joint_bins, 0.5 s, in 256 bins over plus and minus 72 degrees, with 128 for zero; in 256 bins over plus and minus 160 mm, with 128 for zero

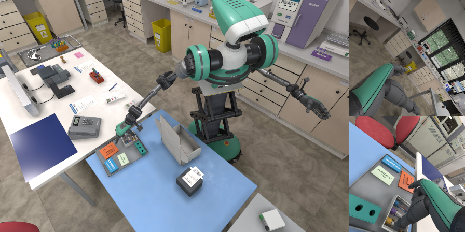R joints -32 25 57 105 19 -69 37, 161 -693 61, -9 -2 -100, 26 -97 0, 71, tips 15 -11 123, 15 105 124, 6 43 74, -10 40 66, -21 39 60. L joints -36 14 34 130 50 -14 77, 406 420 223, 90 -44 -6, -43 -89 15, 96, tips 15 12 123, 21 -106 124, 4 -106 125, -13 -107 122, -28 -104 102. Torso joints 242. Base. Camera 922 -552 1070, -64 15 -75, 26 97 -2

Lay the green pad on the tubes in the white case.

146 135 124 108 141 143 125 96 128 147 118 129 106 115 128 128 128 128 128 128 128 128 128 128 128 128 128 128 128 128 255 128 128 128 128 128 128 128 128 128 128 128 128 128 128 128 128 128 128 128
